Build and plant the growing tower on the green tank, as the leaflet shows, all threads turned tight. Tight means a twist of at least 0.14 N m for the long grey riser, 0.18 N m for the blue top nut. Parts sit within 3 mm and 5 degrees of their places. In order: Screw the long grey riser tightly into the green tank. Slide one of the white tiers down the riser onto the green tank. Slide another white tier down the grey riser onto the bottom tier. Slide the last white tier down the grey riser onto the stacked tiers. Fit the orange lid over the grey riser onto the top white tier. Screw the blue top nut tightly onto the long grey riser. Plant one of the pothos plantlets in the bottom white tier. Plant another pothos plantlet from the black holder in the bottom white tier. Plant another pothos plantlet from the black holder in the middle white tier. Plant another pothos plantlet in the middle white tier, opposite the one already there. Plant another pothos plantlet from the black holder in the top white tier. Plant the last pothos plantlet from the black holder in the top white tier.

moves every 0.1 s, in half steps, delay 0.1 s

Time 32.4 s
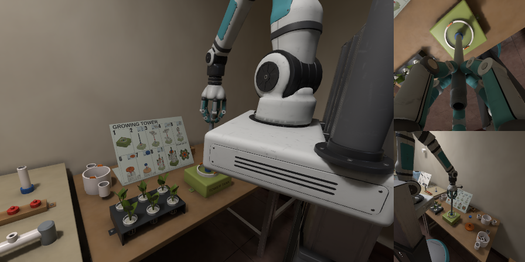C518 R520547442500600500563500422020t500482647i516495647m510514647r489514647l482494647e549413376

R502498500500422500500t500497499i504499499m502502499r498503499l497499499
R502498500500404500500
R500500500500396502500t500499500i502500500r499502500
R500500498500394502500i501500501m501502501r500501501
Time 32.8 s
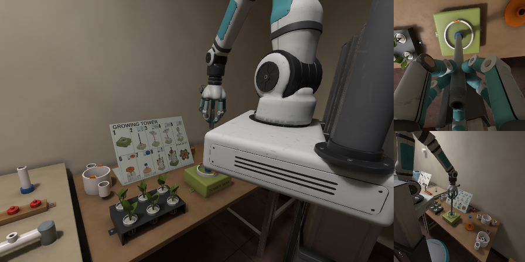C518 R520547442500600500593500463024t500480646i519494645m511515646r487516646l480493646e549413376

R502498498500392500500t500499501
R502498500500392500500i501499501
R500500500500394500500
R500500500500394500500
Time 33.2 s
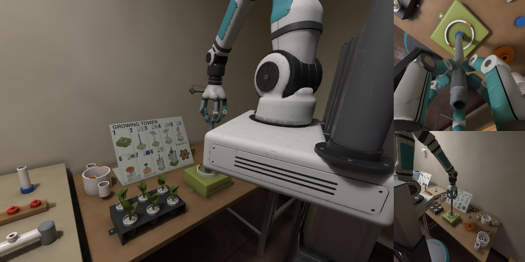C518 R520547442500600500591500541027t500479646i520494646m512517647r487517647l479493646e549413375

R502500500500394500500
R502498500500394500500
R502498500500394500500
R500498500500394500500
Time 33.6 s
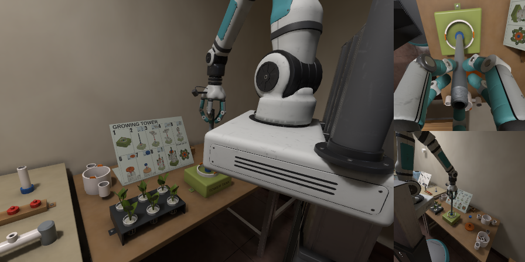C518 R520547442500600500525500597027t500478647i520493647m512517647r487517647l479493646e549413376

R500500500500394500500
R502500500500394500500
R502500500500394500500
R502498500500392500500
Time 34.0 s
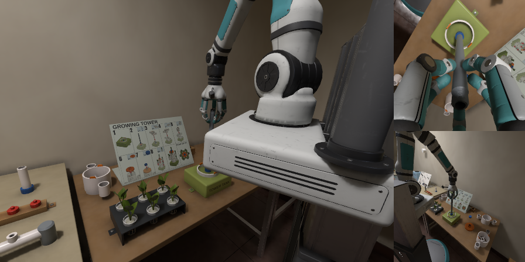C518 R520547442500600500448500586027t500478647i520493647m512517647r487517647l479493646e549413376

R500498500500392500500
R500498500500394500500
R500500498500394500500
R502500498500394500500
